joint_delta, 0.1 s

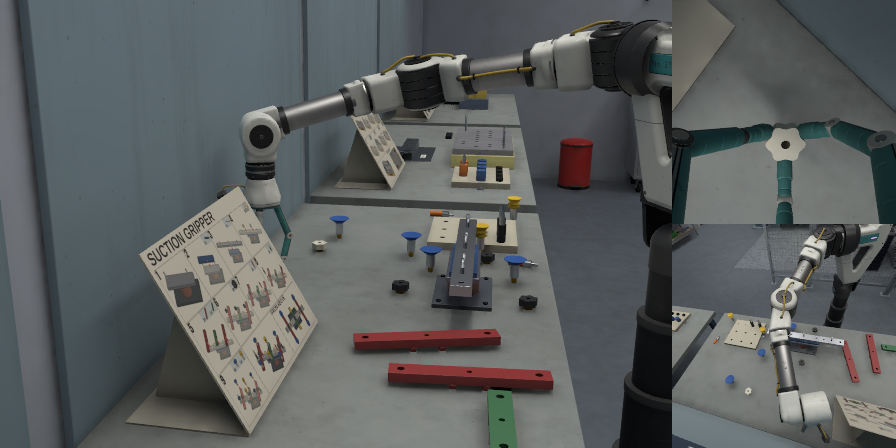R joints 79 44 -94 41 -87 75 -77, 665 -434 55, 0 0 -100, -26 -96 0, 26, tips 0 -18 197, 16 11 198, -17 11 198. Torso joints 458. Base. Camera 907 1117 603, -24 -93 -27, -97 25 0

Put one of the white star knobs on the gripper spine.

R506540496585490500476536t500542480i447466464m555467464 B500500500
